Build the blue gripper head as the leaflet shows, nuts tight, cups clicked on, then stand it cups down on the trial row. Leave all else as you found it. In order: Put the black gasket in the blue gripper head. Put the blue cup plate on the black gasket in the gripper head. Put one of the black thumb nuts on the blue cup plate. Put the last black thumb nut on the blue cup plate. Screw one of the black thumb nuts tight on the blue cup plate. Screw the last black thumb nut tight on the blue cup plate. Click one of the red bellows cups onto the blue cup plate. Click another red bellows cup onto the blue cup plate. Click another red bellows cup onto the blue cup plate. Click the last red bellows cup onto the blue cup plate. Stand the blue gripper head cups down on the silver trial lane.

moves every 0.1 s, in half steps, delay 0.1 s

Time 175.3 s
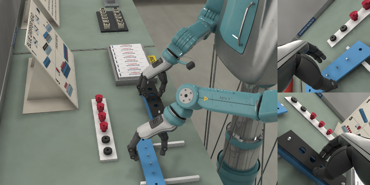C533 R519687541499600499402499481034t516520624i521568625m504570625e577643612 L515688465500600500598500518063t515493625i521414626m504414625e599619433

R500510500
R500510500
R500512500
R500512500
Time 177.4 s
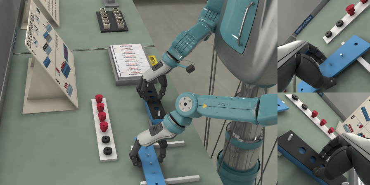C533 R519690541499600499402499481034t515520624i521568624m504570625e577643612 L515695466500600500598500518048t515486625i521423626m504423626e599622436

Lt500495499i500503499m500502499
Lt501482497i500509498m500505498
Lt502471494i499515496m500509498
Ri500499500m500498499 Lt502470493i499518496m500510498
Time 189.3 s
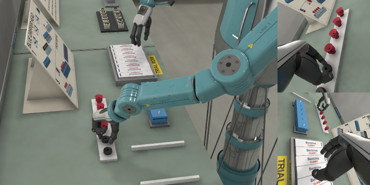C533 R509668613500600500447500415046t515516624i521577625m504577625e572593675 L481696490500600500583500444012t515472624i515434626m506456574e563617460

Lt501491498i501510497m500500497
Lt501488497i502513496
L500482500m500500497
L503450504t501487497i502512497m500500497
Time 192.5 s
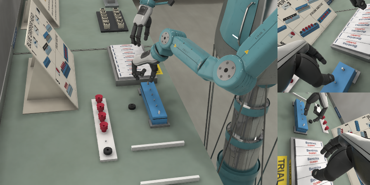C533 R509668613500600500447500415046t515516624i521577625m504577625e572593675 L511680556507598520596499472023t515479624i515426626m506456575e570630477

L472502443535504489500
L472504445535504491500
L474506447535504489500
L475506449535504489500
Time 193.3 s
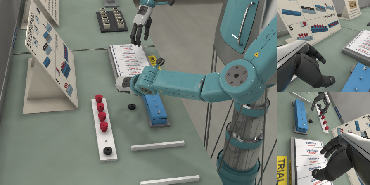C533 R509668613500600500447500415046t515516624i521577625m504577625e572593675 L501682536522575562594499467027t515482624i515424626m506456575e570624461

L492548487506500499500
L497546494
L500528498
L502510500500500500500
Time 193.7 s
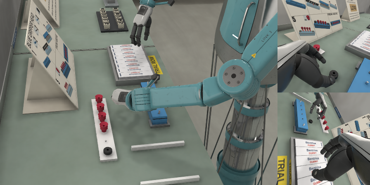C533 R509668613500600500447500415046t515516624i521577625m504577625e572593675 L499690533524571567594500466027t515482624i515424626m506456575e570627469

hold
hold
L501510510
L505520520
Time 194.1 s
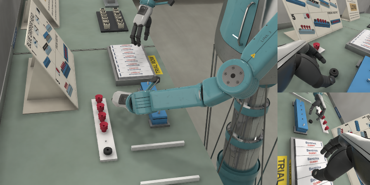C533 R509668613500600500447500415046t515516624i521577625m504577625e572593675 L499692533524571567594500466027t515482624i515424626m506456575e570627470

L507522521
L507518519t500497500i500504500
L506518517t500494500i500506500
L506518515
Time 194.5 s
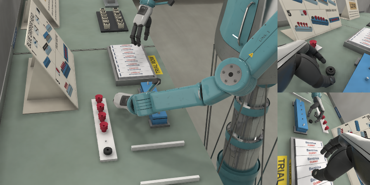C533 R509668613500600500447500415046t515516624i521577625m504577625e572593675 L500696536524571567594500466026t515481624i515425626m506456575e570629475

L503512510t500495500i500506500
Lt500496500i500506500
Li500506500
Lt500496500i500507500
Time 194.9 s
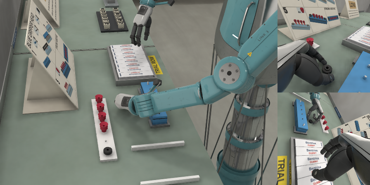C533 R509668613500600500447500415046t515516624i521577625m504577625e572593675 L501698539524571567594500466017t516476624i516432626m506456574e570629478

Lt499496500i500507500
Lt499495500i500508499
Lt500497499m500500499
Lt500491497i501510496m500500497
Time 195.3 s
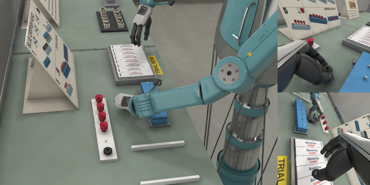C533 R509668613500600500447500415046t515516624i521577625m504577625e572593675 L501698539523571567594500467013t515474625i515436627m506456574e570629478

Lt501487496i502515495
L500492500492502503500t501486496m500500497
L498472502481504511500t501485497m500500497
L499454504474506516500t501487497i502512496m500500497
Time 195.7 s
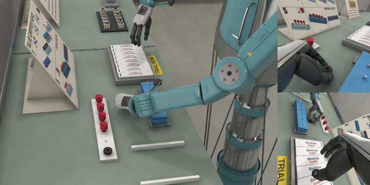C533 R509669613500600500447500415046t515516624i521577625m504577625e572593675 L501698538523572565594500466011t516473624i515438626m506456572e570629476

L501450504472508518500t501486497i502513496m500500497e478462432
L502456502472508518500t501486496m500500497e474458447
L500466498472508518500i502514496m500500497
L497474496470508518500m500500497
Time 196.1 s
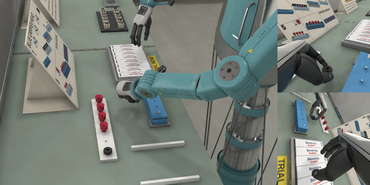C533 R509668613500600500447500415046t515516624i521577625m504577625e572593675 L501689538516586548592505461011t516473624i515437626m506456568e567623463

L495484497468508519500
L495490495468508519500t500491498i502510497m500500497
L495494495468508519500t500494499i501507498
L495496495469508521500
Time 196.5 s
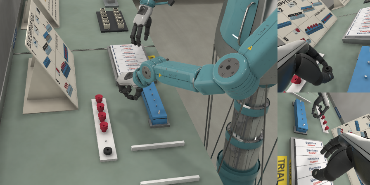C533 R509668613500600500447500415046t515516624i521577625m504577625e572593675 L500686537506596528588508454011t516473624i515437626m506456565e566621462

L493496495469508521500m500500501
L495498493469508521500
L495500493468508519500
L495500493468508519500
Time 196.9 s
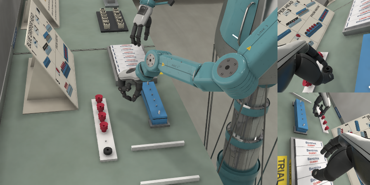C533 R509668613500600500447500415046t515516624i521577625m504577625e572593675 L498685535493600506584509447012t515474625i515437626m506456564e566622464

L495498493469508521500
L495500493467508521500
L495502493466508519500e492500515
L495502493468508519500e492498515
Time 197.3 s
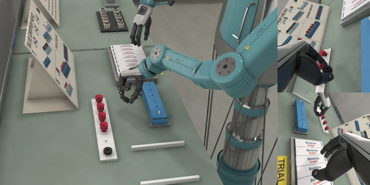C533 R509668613500600500447500415046t515516624i521577625m504577625e572593675 L496685532478596484580508440012t515474625i515437626m506456565e565622466

L495502493469508521500e494502515
L497504492469508521500
L497504494468508519500
L497506496468508519500
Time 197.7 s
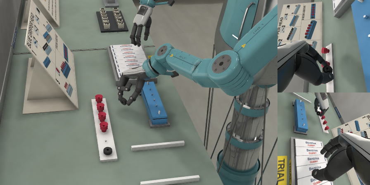C533 R509669613500600500447500415046t515516624i521577625m504577625e572593675 L495685530463586464575505434012t515474625i515437626m506456565e564623470

L497510494468508519500
L497516494478506515500
L495522493489502508500
L497528494
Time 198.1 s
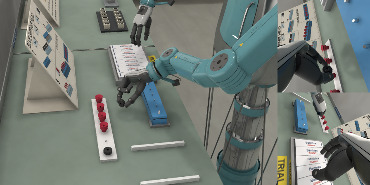C533 R509668613500600500447500415046t515516624i521577625m504577625e572593675 L493686528451572450571500430012t515474625i515437626m506456565e564624474

L498530498
L500532500
L500532500
L500524500
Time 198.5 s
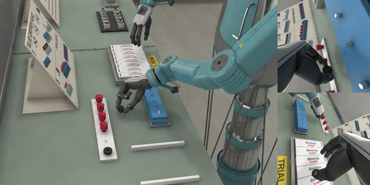C533 R509668613500600500447500415046t515516624i521577625m504577625e572593675 L493692527450570449571500430012t515474625i515437626m506456565e566626477

L500512500
hold
hold
hold
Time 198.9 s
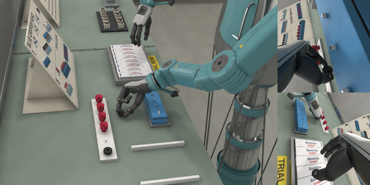C533 R509668613500600500447500415046t515516624i521577625m504577625e572593675 L493696527450571449571500430012t515474625i515437626m506456565e566627479

L500502500
L500504500
L500506500
L500506500
L500508500
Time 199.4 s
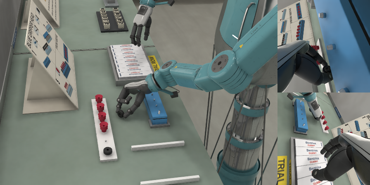C533 R509668613500600500447500415046t515516624i521577625m504577625e572593675 L493697527450571449571500430012t515474625i515437626m506456565e567627479

L500508502
L502506500
Lt501491498
L500500500t502489498i501509498
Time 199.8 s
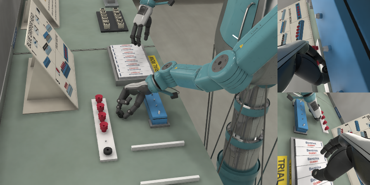C533 R509668613500600500447500415046t515516624i521577625m504577625e572593675 L493697527450570449571500430012t514474625i515437626m506456565e567628480

Lm500499499
hold
Lm500499498
hold
hold
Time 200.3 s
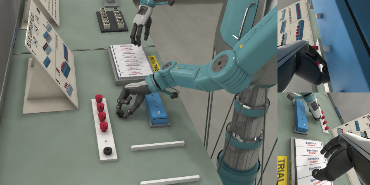C533 R509668613500600500447500415046t515516624i521577625m504577625e572593675 L493697527450571449571500430012t514473625i515437626m506455563e567628480

L500484498t503489497i502511497
L502466498t503487496i502512496
L503458494500496500500t502489497i502511497
L510464484500490500500t501493498i501507498
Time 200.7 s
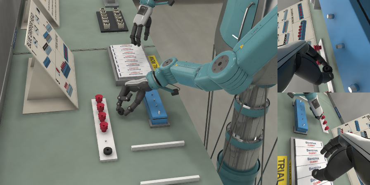C533 R509668613500600500447500415046t515516624i521577625m504577625e572593675 L493693527451571449571500430012t516473624i515437626m506455563e566627477

L518476471500480500500t500494499m500501501
L526490458500470500500m500501502
L530496451500464500500t500492499i501508498
L531500449498464500500t500490498i501509498
